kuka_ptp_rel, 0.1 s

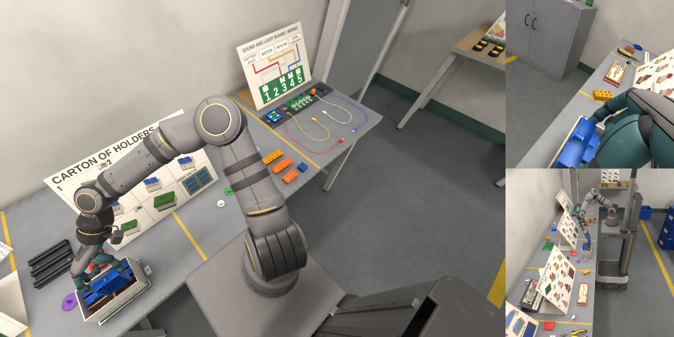R joints 20 53 71 109 -11 40 -39, 290 329 967, -39 0 -92, -1 100 0, 38, tips 13 5 104, 13 73 105, 5 36 60. Torso joints 590. Base. Head -40 55. Camera -5 113 1552, 44 -37 -82, -64 -77 0

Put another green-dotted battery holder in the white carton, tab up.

PTP_REL {A1 -1.39, A2 0.36, A3 -1.14, A4 -0.71, A5 -0.55, A6 0.15, A7 0.06}
GRIP(22.3)
SET_middle({middle_x 0.0, middle_y 0.0, middle_z -1.3})
